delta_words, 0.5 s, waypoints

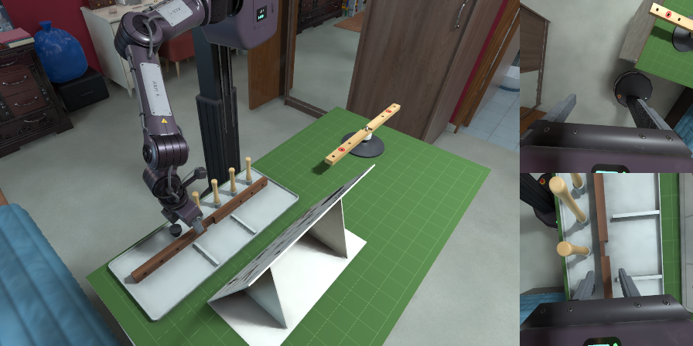R -186 700 576, 17 97 19, 73 0 -68, 44. L 394 400 1460, 0 100 0, -49 0 -87, 110. Base. Camera 761, 0 67 75, 100 0 0

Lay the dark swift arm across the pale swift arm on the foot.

R right 1 down 35 away 1 tipaway 0 close 10 L right 0 tipaway 0 B500500500
